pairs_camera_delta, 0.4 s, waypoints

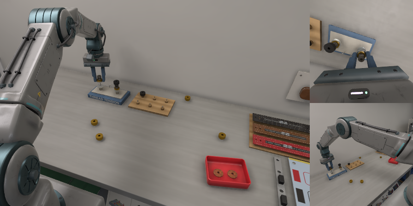R -263 -115 1051, -2 82 58, -100 1 -6, 29. Base. Camera 1435, 3 -81 -58

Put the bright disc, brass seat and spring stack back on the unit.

position x=+0 y=+9 z=+6 grip=-6 | base forward=+0 left=+0 turn_left=+0.0
